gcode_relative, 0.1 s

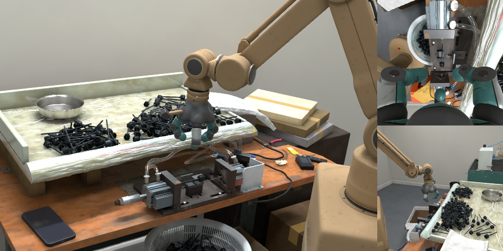R 507 -124 911, 0 0 -100, 26 -97 0, 49, tips 0 -35 111, 30 18 111, -30 18 111. Camera 293 1153 1480, 17 -91 -38, -97 -21 8

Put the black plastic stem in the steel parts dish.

G91 G1 X-1.3 Y-1.0 Z-10.0 A0.0 B0.0 C-0.3 S49.6
